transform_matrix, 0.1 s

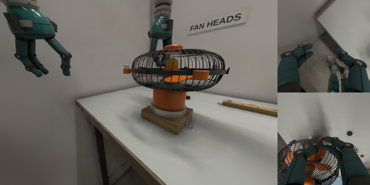R 593 42 177, 5 -2 -100, 71 -70 5, 0, tips 0 -10 145, 12 10 147, -12 5 146. L 405 358 149, 26 10 -96, 27 -96 -2, 58, tips 0 38 146, 12 -37 147, -12 -37 146. Base. Head 15 16. Camera 189 24 163, 93 25 -27, 26 -97 0
right matrix: 0.699 0.713 0.055 0.593 0.714 -0.700 -0.018 0.042 0.025 0.052 -0.998 0.177; gripper: 0.000; thumb: 0.000 -0.010 0.145; index: 0.012 0.010 0.147; middle: -0.012 0.005 0.146
left matrix: 0.927 0.273 0.258 0.405 0.257 -0.962 0.096 0.358 0.274 -0.023 -0.961 0.149; gripper: 0.058; thumb: 0.000 0.038 0.146; index: 0.012 -0.037 0.147; middle: -0.012 -0.037 0.146
base: 0.000 0.000 0.000
head: 0.262 0.278

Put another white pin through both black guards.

right matrix: 0.699 0.713 0.047 0.595 0.714 -0.700 -0.016 0.041 0.022 0.045 -0.999 0.177; gripper: 0.004; thumb: 0.000 -0.012 0.145; index: 0.012 0.012 0.147; middle: -0.012 0.008 0.146
left matrix: 0.927 0.275 0.256 0.405 0.258 -0.961 0.098 0.358 0.273 -0.024 -0.962 0.149; gripper: 0.059
